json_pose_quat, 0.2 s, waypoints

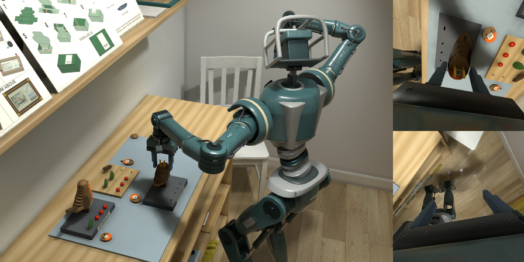R 287 -302 1187, 0 0 -100, 0 -100 0, 110. L 237 485 981, 0 0 -100, 86 51 0, 53. Base. Camera -827 1312 1979, 62 -58 -53, -68 -74 2
{"right": {"position": [0.287, -0.302, 1.187], "rotation": [0.000, -1.000, 0.000, 0.000], "gripper": 0.110}, "left": {"position": [0.237, 0.485, 0.981], "rotation": [0.002, -0.496, -0.868, 0.000], "gripper": 0.053}, "base": [0.000, 0.000, 0.000]}

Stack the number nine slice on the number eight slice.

{"left": {"position": [0.235, 0.489, 0.995], "rotation": [0.002, -0.492, -0.871, 0.000]}}
